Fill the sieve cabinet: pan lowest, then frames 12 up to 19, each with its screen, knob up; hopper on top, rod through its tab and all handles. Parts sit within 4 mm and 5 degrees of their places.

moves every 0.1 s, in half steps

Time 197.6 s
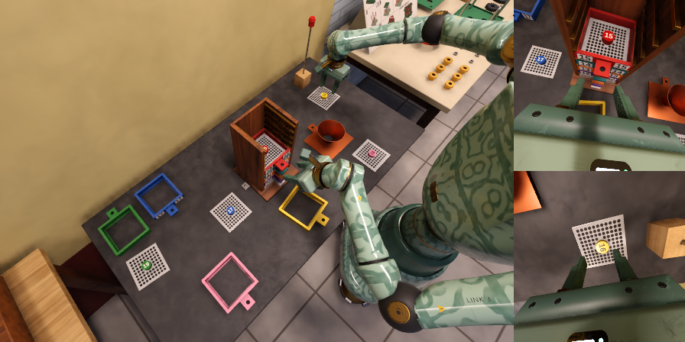C562 R572711458500600500427500568049e641636446 L526686344451574546569501572054e573653249

L566556436497494497500
L567556434499492496500
L569556436500492497500
L567556437499494499500
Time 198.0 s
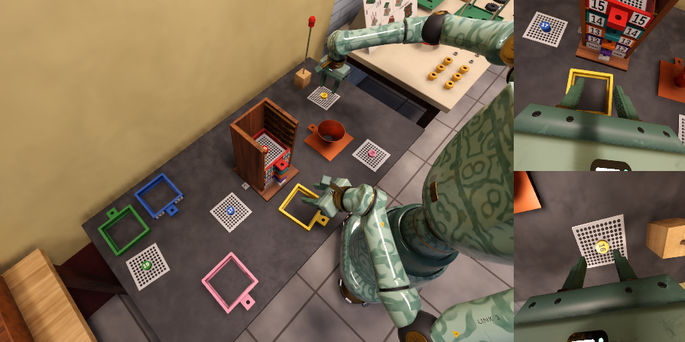C562 R572711458500600500427500568049e641636446 L540698330450575543565500576054e583660236

L564554437497494497500
L560550441497492497500e547508448
L550540454499494499500
L534528469
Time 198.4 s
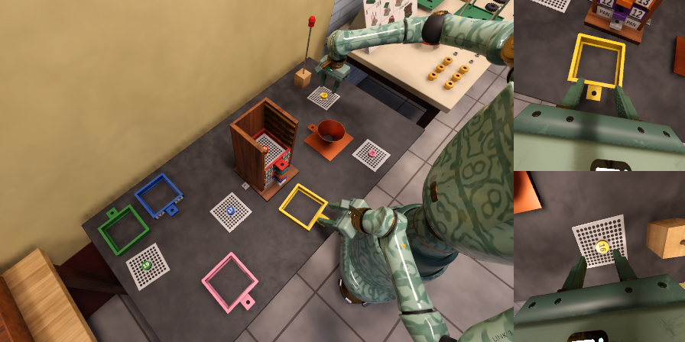C562 R572711458500600500427500568049e641636446 L553708319449576540562500579054e594663225

L518514484499498499500
hold
L500500500
hold
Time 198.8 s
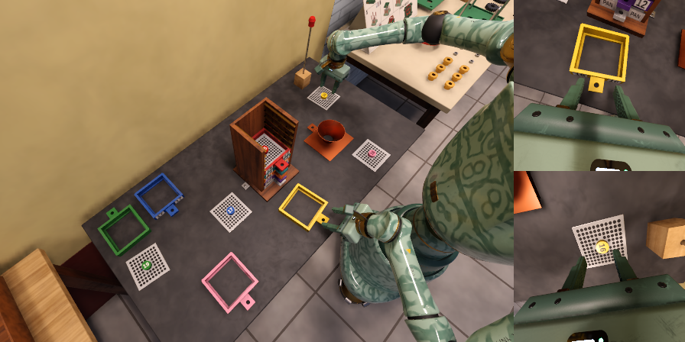C562 R572711458500600500427500568049e641636446 L555710316449577539561500579054e595663224

R500502500 L500502500
R497512503 L496512504
R494526503 L490524507500498500500
R493538504501498501500 L488534508501496501500
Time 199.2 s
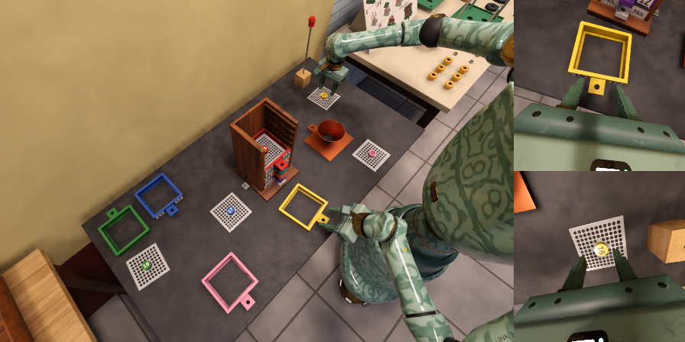C562 R571714458500600500427500568049e639638445 L553713317449577539560500580054e595664225

R494544503 L490540507
R496536501 L496536504500498500500
R499524501 L499524501
R500512500 L500512500
